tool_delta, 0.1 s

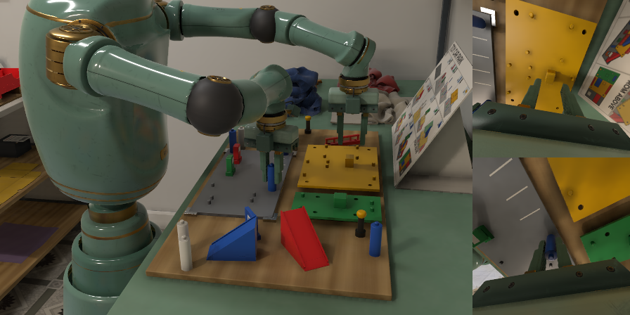R 60 485 1055, 0 100 0, 89 0 -46, 19. L 256 440 1153, 0 100 0, 98 0 -22, 40. Base. Camera 1338, -2 38 92, 100 4 0

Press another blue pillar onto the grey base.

R500500499500500500481 L500500499 B500500500
